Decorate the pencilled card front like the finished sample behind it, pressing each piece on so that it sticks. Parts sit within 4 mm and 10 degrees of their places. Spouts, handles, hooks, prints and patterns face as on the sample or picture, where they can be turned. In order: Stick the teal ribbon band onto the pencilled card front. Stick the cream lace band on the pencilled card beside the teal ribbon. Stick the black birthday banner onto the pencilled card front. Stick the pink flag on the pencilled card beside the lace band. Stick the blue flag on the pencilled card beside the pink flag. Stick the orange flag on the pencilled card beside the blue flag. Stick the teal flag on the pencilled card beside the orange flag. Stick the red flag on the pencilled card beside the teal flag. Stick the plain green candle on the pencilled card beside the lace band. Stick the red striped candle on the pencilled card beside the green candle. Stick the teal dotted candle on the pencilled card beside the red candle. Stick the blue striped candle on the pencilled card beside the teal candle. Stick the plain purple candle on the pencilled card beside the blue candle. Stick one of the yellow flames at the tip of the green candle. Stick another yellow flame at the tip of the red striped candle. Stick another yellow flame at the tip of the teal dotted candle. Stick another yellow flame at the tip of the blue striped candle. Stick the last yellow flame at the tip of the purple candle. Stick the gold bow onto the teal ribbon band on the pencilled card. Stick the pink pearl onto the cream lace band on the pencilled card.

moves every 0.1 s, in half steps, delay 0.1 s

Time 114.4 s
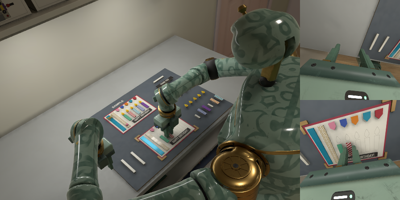C542 R499718435500600500573500569014e551675485 L441698378500600500573500568060e458639308

R500504500
hold
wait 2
R500500500
hold
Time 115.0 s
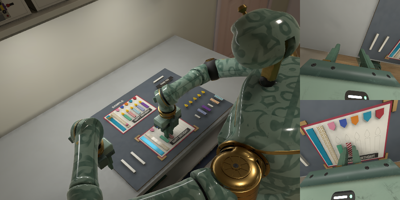C542 R499719436500600500573500569014e551675485 L441698378500600500573500568060e458639308

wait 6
R500500500500500500503
hold
hold
hold
hold
hold
R501490498
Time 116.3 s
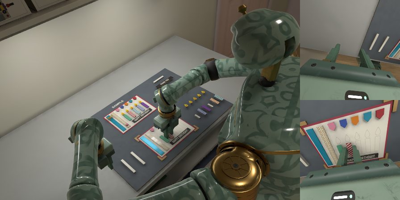C542 R499719436500600500573500569017e551675485 L441698378500600500573500568060e458639308

R504484500
R512488508
R519496515
R514502511
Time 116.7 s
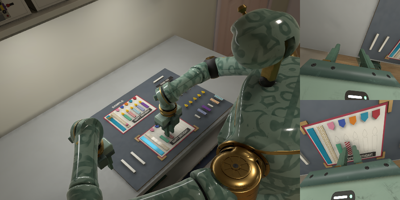C542 R501717437499600500573500569017e551673486 L441698378500600500573500568060e458639308

R505506503
R500510500
R500510500
R502510501
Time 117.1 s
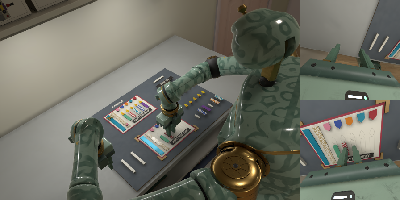C542 R502718438499600500573501569017e553674487 L441698378500600500573500568060e458639308

R500510500500500500500
hold
hold
R502498501
R502486501
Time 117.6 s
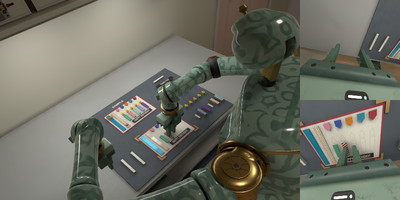C542 R502718438499600500573501569017e553674488 L442698378500600500573500568060e458639308

R505472503
R515466510500500500504
R535476530e531486529
R555490547e559496541
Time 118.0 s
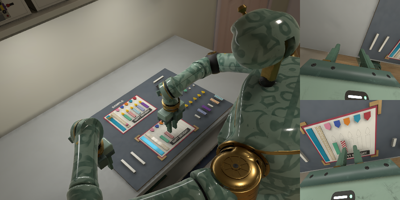C542 R505712441499600500573501569021e556670492 L441698378500600500573500568060e458639308

R573498561e583498549
R584500568e601494550
R588502571e610492547
R588502571e617486540
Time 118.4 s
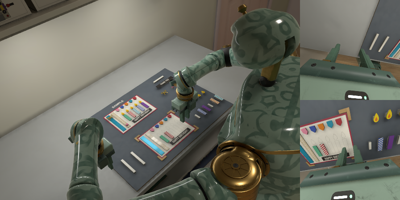C542 R520712453499600500573501569021e570669500 L441698378500600500573500568060e458639308

R588502573e623478531
R588502573
R589502572
R587502572
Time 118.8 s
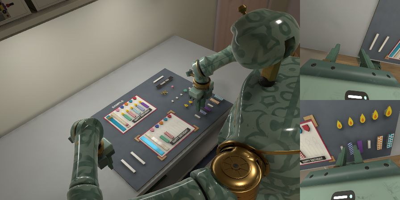C542 R538713468499600500573501569021e596665507 L441698378500600500573500568060e458639308

R579502565
R570500557
R556502546
R544504535
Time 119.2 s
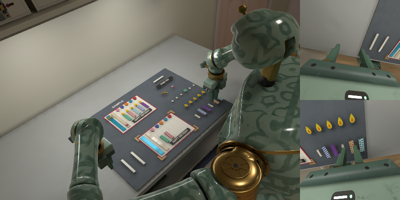C542 R556713482499600500572501569021e624647506 L441698378500600500573500568060e458639308

R530508524
R519510515
R510510506
hold
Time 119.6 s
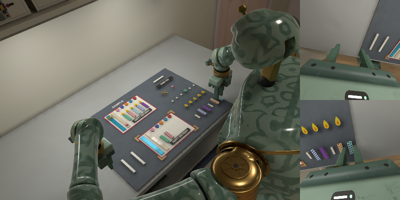C542 R560715486499600500572501569021e628642505 L441698378500600500573500568060e458639308

hold
R500500500
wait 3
R500506500
R500510500
R500510500
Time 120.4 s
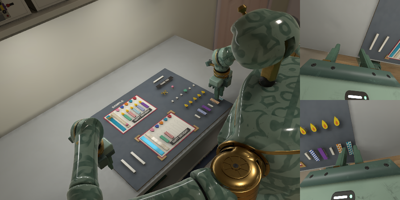C542 R560716486499600500572501569021e628643505 L441698378500600500573500568060e458639308

hold
hold
R500500500500500500492
hold
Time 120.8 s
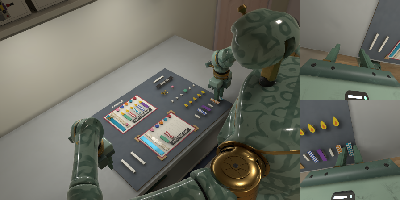C542 R560717486499600500573501569021e628643505 L441698378500600500573500568060e458639308

hold
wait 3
R501492498
R501484498
R498474496
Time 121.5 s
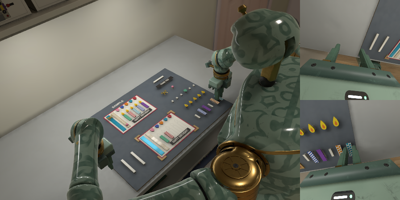C542 R560717486499600500573501569014e628643505 L441698378500600500573500568060e458639308

R489468491
R469476475
R447490457
R428500442
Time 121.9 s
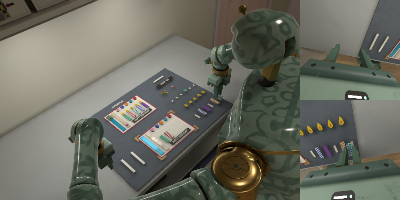C542 R557711484499600500573501569014e625645506 L441698378500600500573500568060e458639308

R419506434
R417506430
R418504431
R418504431
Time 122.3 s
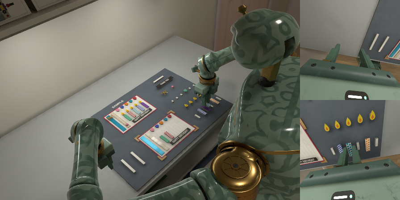C542 R541712470499600500573500569014e603663507 L441698378500600499573500568060e458639308

R417506430
R417504430
R420504432e396522459
R427504436e409520456
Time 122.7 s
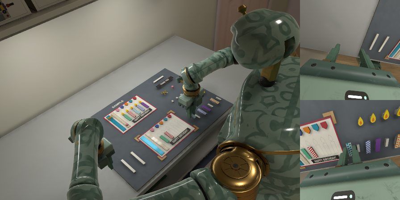C542 R521714454500600500573500569014e571671500 L441698378500600499573500568060e458639308

R434504443e424514456
R447504454e443510463
R461508465
R475510479
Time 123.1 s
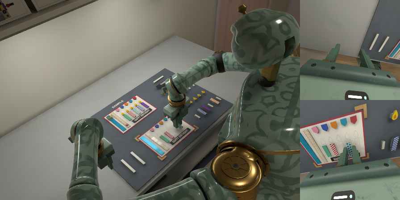C542 R507715443500600500573500569014e558673491 L441698378500600500573500568060e458639308

R484510488
R493510493
hold
hold
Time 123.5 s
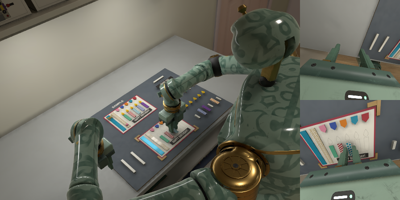C542 R504717440500600500573500569014e556674489 L441698378500600500573500568060e458639308

hold
hold
R503506499
R503512499502502501500
R503512499
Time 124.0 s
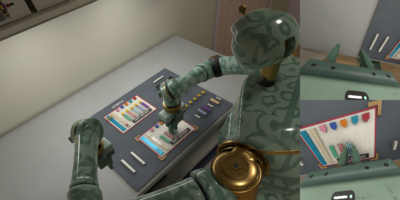C542 R504717440499600500573501569014e556675489 L441698378500600500573500568060e458639308

R500508500
hold
hold
hold
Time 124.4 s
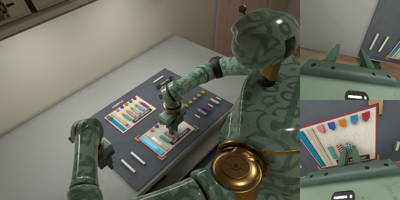C542 R504719440499600500573500568014e557676489 L441698378500600500573500568060e458639308

R500500500
hold
hold
hold
R500500500500500500503
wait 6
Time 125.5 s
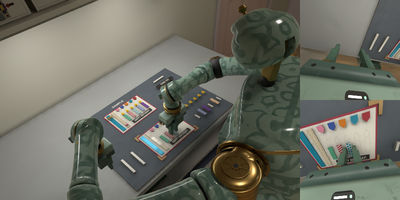C542 R504719440499600500573500568017e557676489 L441698378500600500573500568060e458639308

hold
R501492498
R503484499
R511486509
R516494515500498500500
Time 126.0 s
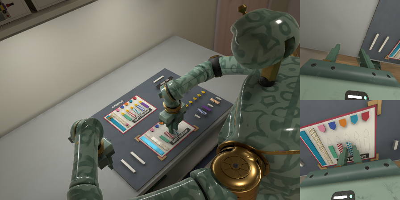C542 R505717440499600501573500568017e556675489 L441698378500600500573500568060e458639308

R514502511
R507506504
R500510500
R500510500
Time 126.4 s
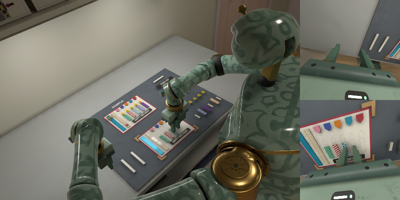C542 R507718442499600500573501569016e559674491 L441698378500600500573500568060e458639308

R500510500
hold
hold
R500498500
R502486501
